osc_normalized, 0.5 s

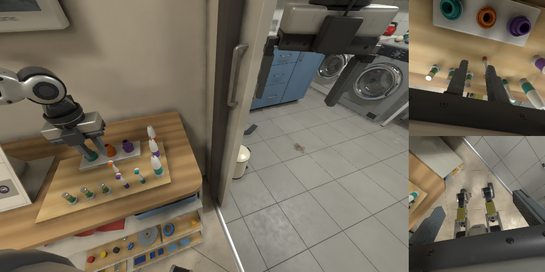R 394 -88 1169, 0 0 -100, 0 -100 0, 110. L 328 390 958, 1 0 -100, 52 -85 1, 30. Base. Camera 120 18 1303, 70 15 -70, 21 -98 0

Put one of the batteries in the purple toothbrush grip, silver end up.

[0.000, 0.000, 0.000, 0.000, 0.000, 0.000, -1.00, -0.364, -0.204, -0.150, 0.000, 0.000, 0.000, 0.46, 0.000, 0.000, 0.000]
